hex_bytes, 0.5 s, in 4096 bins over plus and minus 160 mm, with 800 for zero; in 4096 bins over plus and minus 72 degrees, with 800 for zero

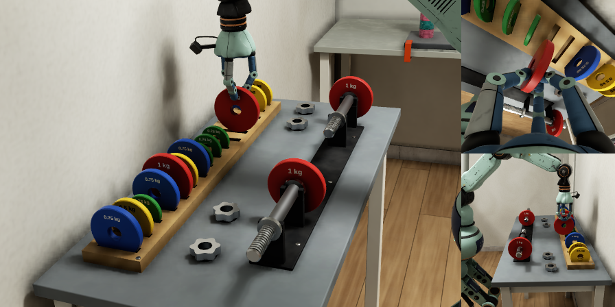R -13 484 1387, 0 100 -1, 37 1 93, 6, tips 0 -20 146, 4 4 145, -5 4 145. Base. Camera 635, -3 42 91, 100 6 0

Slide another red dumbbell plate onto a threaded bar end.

4787077C0800800800CDE800800800800800800800800800800800800
